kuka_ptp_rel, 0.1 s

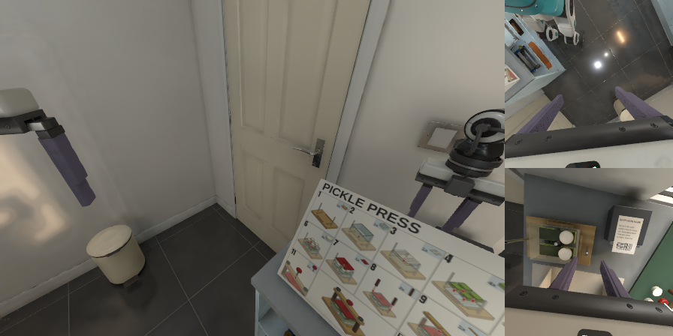R joints 106 63 -99 82 -84 96 61, 491 -433 167, 0 0 -100, -68 -74 0, 56. L joints 149 65 -117 104 -61 111 -124, 361 356 331, 0 0 -100, -29 96 0, 128. Torso joints 388. Base. Camera 160 3 522, 86 3 -51, 3 -100 0

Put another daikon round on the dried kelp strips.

SET_base({forward 0.0, left 0.0, turn_left -2.97})
